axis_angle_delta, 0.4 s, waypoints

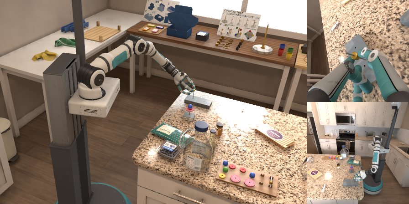R 597 510 105, 79 -32 -52, -49 16 -85, 40, tips 0 28 99, 14 -7 149, 18 25 147, -15 20 147, -14 -6 149. Base. Camera 585 -1478 1204, -11 84 -52, 99 15 4

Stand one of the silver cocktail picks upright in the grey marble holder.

position: 0.2 0.6 -0.5; rotation: 0.90 0.43 -0.02 1.7; gripper: 4.0; thumb: 0.0 0.0 0.0; index: -0.3 0.0 -0.1; middle: 0.0 0.0 0.0; ring: 0.0 0.0 0.0; little: 0.3 0.0 -0.1
base: 0.0 0.0 0.0
